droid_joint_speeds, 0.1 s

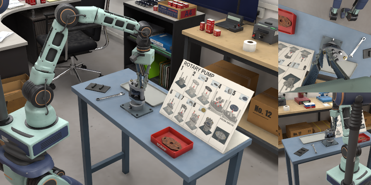R joints 14 22 -22 90 9 69 125, 460 -253 169, 0 0 -100, -30 95 0, 12. Torso joints 285. Base. Camera -782 -1147 981, 70 52 -49, 60 -80 2

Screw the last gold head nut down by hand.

[0.02, 0.00, 0.01, -0.01, -0.02, 0.02, -0.08, 0.80, 0.000, 0.000, 0.000, 0.00]
